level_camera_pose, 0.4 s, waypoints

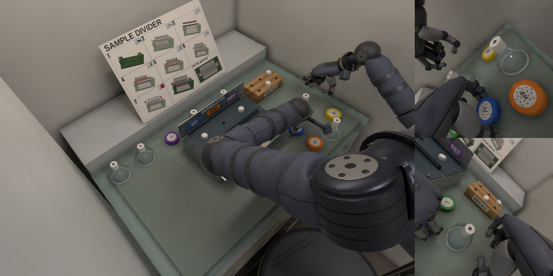R 368 740 766, 1 100 -2, -78 2 63, 23, tips 17 20 106, 17 74 107, 7 43 74, -10 40 66, -21 39 59. L 282 806 644, -11 99 9, -63 0 -78, 52, tips 15 -12 125, 24 -79 125, 7 -80 125, -10 -40 66, -22 -39 60. Base. Camera 836, -5 80 60, 100 6 0
R592685441501600498422502563023t500500500i500500500m500500500r500500500l500500500 L571702411489599509437500422052t500500500i500500500m500500500r500500500l500500500 B500500500

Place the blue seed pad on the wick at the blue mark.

R574686459500600499422501562024i500499500m500501499r500500499l500501499 L571702411489599509437500422036t500490500i499504500m500504500r500500498l501500498
